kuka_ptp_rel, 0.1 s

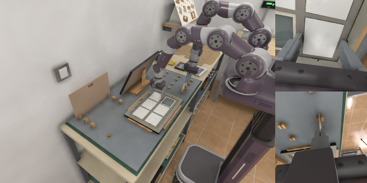R joints -3 48 27 107 100 17 -6, 367 -108 83, 0 28 -96, -100 2 1, 1. L joints -10 66 20 70 0 24 -80, 502 108 39, 0 0 -100, 100 -1 0, 80. Torso joints 915. Base. Camera 121 913 758, 44 -65 -62, -83 -56 0

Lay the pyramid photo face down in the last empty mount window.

R: PTP_REL {A1 0.02, A2 -0.84, A3 -1.64, A4 1.91, A5 -1.94, A6 -0.08, A7 2.00}
R: GRIP(0.0)
L: PTP_REL {A1 0.00, A2 -1.19, A3 0.05, A4 0.82, A5 0.00, A6 0.32, A7 -0.01}
